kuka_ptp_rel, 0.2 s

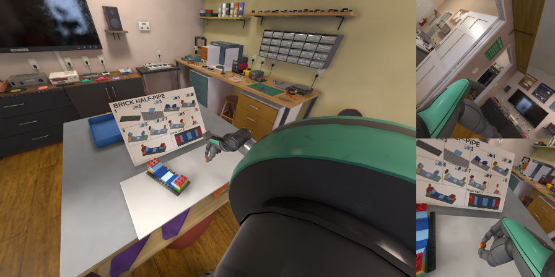R joints -29 28 36 127 36 -67 39, 359 -441 79, 21 26 -94, 77 -64 0, 3, tips 15 33 124, 16 60 126, 7 44 65, -10 41 58, -21 41 52. L joints -24 12 80 143 95 -53 50, 281 449 426, 84 -54 -2, -53 -82 -22, 96, tips 15 12 123, 21 -106 124, 4 -106 125, -13 -107 122, -28 -104 102. Torso joints 325. Base. Head -51 36. Camera 77 -68 554, 48 -63 -62, -78 -63 4

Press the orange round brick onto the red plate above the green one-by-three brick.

R: PTP_REL {A1 7.36, A2 2.37, A3 -7.97, A4 -0.93, A5 -5.67, A6 -3.46, A7 5.80}
R: GRIP(0.0)
R: SET_ring({ring_x -0.9, ring_y 0.7, ring_z -0.7})
